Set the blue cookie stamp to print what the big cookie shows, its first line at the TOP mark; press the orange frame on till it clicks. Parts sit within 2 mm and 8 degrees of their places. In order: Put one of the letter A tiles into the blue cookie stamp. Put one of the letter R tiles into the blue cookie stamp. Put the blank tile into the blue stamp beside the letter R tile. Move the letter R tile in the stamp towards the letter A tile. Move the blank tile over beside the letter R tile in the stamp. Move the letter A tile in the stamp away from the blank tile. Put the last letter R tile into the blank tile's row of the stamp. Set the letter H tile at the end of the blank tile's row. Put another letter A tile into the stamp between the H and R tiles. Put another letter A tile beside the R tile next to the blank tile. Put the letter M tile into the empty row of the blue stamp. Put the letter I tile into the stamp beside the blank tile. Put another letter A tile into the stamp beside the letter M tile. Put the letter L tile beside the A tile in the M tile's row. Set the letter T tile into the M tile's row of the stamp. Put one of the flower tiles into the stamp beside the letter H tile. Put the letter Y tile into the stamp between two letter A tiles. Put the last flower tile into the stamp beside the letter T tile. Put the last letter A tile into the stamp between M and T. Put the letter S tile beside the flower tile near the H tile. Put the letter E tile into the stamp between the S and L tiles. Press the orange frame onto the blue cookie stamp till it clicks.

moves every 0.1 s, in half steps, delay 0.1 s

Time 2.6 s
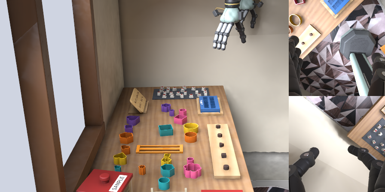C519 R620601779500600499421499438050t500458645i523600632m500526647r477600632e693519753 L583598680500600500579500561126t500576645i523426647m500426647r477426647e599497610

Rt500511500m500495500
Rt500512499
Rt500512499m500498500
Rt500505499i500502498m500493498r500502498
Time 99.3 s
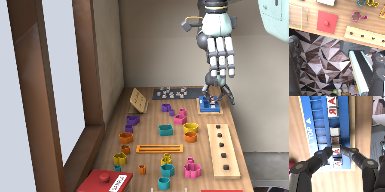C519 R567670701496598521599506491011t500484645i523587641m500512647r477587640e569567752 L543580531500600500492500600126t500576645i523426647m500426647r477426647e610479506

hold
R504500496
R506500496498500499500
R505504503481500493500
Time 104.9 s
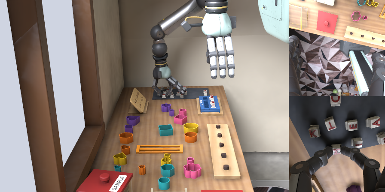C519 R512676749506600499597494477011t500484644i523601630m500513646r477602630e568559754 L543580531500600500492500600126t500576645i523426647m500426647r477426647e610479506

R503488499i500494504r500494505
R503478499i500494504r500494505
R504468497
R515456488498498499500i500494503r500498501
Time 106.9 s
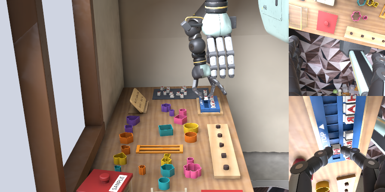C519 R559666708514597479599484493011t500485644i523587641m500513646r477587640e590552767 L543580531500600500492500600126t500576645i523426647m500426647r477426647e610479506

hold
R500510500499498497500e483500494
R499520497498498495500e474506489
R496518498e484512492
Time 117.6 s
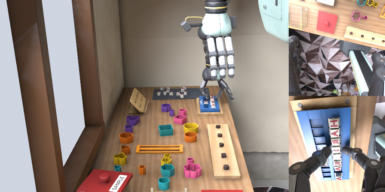C519 R568670715501600498600499492019t500480644i523590639m500517646r477590638e595551769 L543580531500600500492500600126t500576645i523426647m500426647r477426647e610479506

Ri500504496m500501500r500504496
R503496499i500505496r500505496
R503484499
R500474504
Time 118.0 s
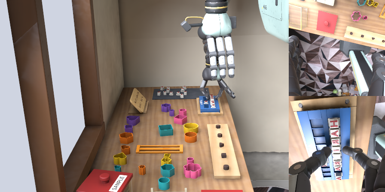C519 R568670715501600498600499492020t500480645i523596635m500518646r477596635e595551769 L543580531500600500492500600126t500576645i523426647m500426647r477426647e610479506

R491478522500498500500i500504496r500504496
R481488546501494498500i500503497r500503497
R468494576501488498500i500503497r500503497
R456498596501486498500
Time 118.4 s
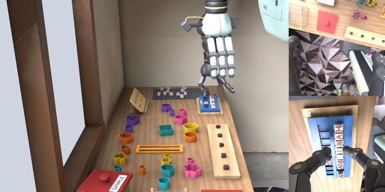C519 R566666720501600499600498494020t500480645i523599632m500518646r477599632e599548770 L543580531500600500492500600126t500576645i523426647m500426647r477426647e610479506

R452500608501486498500
R453498611501484498500
R455498607502484496500r500504496
R452498608504486497500i500504496
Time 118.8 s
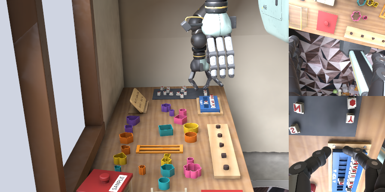C519 R557666740503600499600497504020t500480645i523599632m500518646r477600632e602544771 L543580531500600500492500600126t500576645i523426647m500426647r477426647e610479506

R453498606503486499500
R454498604503486499500
R461504590501486498500e466510492
R467510573501488498500
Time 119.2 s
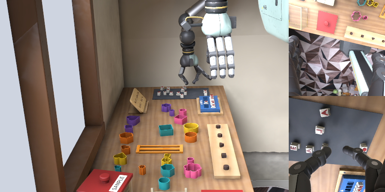C519 R547666764505600500599495515020t500480645i523600632m500518646r477600632e599546771 L543580531500600500492500600126t500576645i523426647m500426647r477426647e610479506

R477518549
R490526529503496499500
R496516512
hold
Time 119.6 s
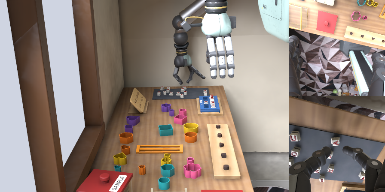C519 R540670779506600501597494522020t500480645i523600632m500518646r477600632e592549768 L543580531500600500492500600126t500576645i523426647m500426647r477426647e610479506

hold
hold
R503498499
hold
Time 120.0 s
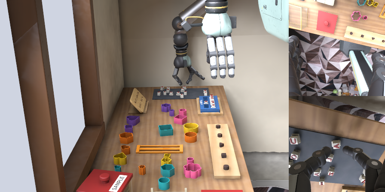C519 R540671779506600502597494523020t500480645i523600632m500518646r477600632e591550768 L543580531500600500492500600126t500576645i523426647m500426647r477426647e610479506

R503506499
R502518496499502502500
R502522496499504502500
R502516496
R501510498t500504500i500503497m500497501r500503497
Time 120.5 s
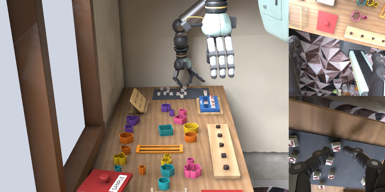C519 R540674779505600501598495521020t500480645i523600632m500518646r477600632e590551767 L543580531500600500492500600126t500576645i523426647m500426647r477426647e610479506

Rt500505500m500496501
R503500499m500495500
Rt500503499i500503497m500496499r500503497
Rt500506498i500501499m500492497r500501500
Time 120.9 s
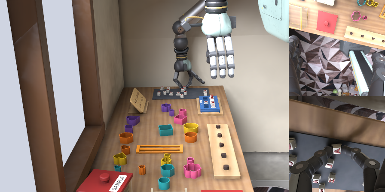C519 R540676779505600501598495521013t500484645i523599632m500515647r477599632e590552767 L543580531500600500492500600126t500576645i523426647m500426647r477426647e610479506

Ri500498501r500498501
R501494498i500497502r500497503
R503490499i500498502m500494498r500494505
R503482499r500494505
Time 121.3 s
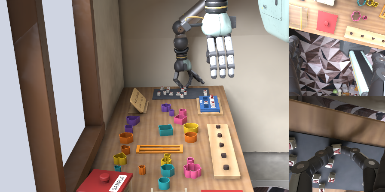C519 R540676779505600501598495521011t500486645i523593637m500514646r477597634e590552767 L543580531500600500492500600126t500576645i523426647m500426647r477426647e610479506

R501470498i500502499r500496503
R505458485500502500500r500499500
R513450462498504499500
R520456434496508496500
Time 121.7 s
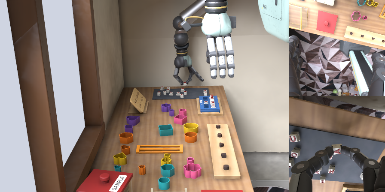C519 R540669777505600501598495520011t500486645i523594637m500514646r477590639e593549769 L543580531500600500492500600126t500576645i523426647m500426647r477426647e610479506

R529472407492512494500i500499500
R533486391490514493500
R535496386490516493500i500498501
R535498387489516495500i500495503
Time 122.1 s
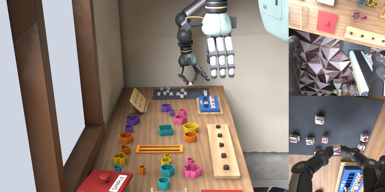C519 R546664756510599495599491511011t500486645i523592637m500514646r477589640e597546770 L543580531500600500492500600126t500576645i523426647m500426647r477426647e610479506

R536500388489516495500
R536500388489514495500
R535500387489514495500
R533500396489514495500
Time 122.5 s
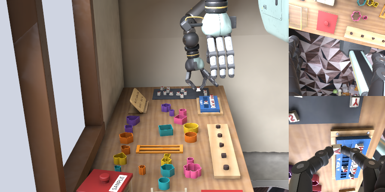C519 R554664731513598486599487501011t500486645i523588640m500514646r477589640e596547770 L543580531500600500492500600126t500576645i523426647m500426647r477426647e610479506

R529502412491512495500e480508495
R521506437492508498500
R512510459494506499500
R509510478
